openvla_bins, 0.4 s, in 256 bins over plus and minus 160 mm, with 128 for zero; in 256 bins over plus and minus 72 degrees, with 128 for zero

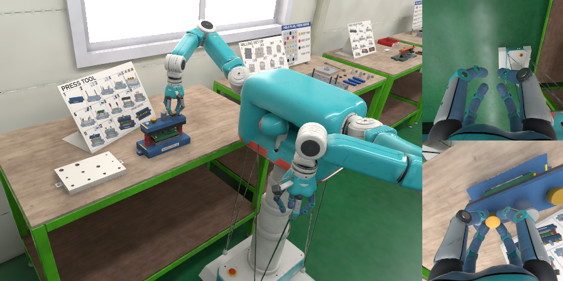R -161 -125 1403, -8 86 50, -89 -29 36, 20, tips 0 -17 124, 17 0 123, 0 17 123, -16 0 123. L 211 183 851, -9 85 52, -99 -14 7, 26, tips 0 20 123, 19 0 123, 0 -19 123, -19 0 123. Base. Camera 801, 7 -85 -53

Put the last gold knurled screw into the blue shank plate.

128 128 128 128 128 128 53 128 125 128 131 128 128 128 131 128 125 128 129 128 128 128 128 128 128 52 128 128 128 128 128 128 128 128 128 128 128 128 128 128 128
